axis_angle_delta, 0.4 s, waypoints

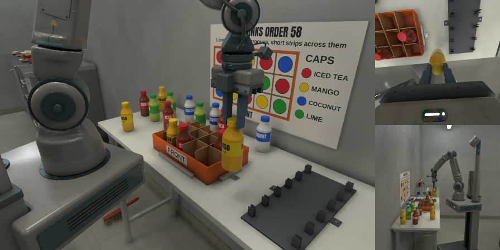R 262 -335 225, 0 -1 -100, -34 -94 1, 28. Base. Camera -226 -519 434, 77 50 -39, 53 -85 -2

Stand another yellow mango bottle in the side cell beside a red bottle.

position: 7.1 14.1 1.5; rotation: 0.99 -0.11 0.10 0.3; gripper: 2.4
base: 0.0 0.0 0.0
